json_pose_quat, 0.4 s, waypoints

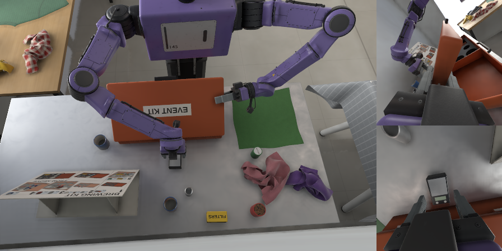R 493 -93 74, 0 -1 -100, -5 -100 1, 70. L 296 106 175, 14 -98 -12, -63 0 -77, 34. Base. Camera 817 -49 1111, -40 2 -92, 8 100 -1
{"right": {"position": [0.493, -0.093, 0.074], "rotation": [0.003, 1.000, -0.027, -0.002], "gripper": 0.070}, "left": {"position": [0.296, 0.106, 0.175], "rotation": [0.178, 0.297, -0.686, 0.641], "gripper": 0.034}, "base": [0.000, 0.000, 0.000]}

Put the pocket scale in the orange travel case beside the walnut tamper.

{"right": {"position": [0.493, -0.093, 0.040], "rotation": [0.002, 1.000, -0.030, -0.001], "gripper": 0.067}, "left": {"position": [0.297, 0.106, 0.175], "rotation": [0.178, 0.297, -0.685, 0.641], "gripper": 0.033}}
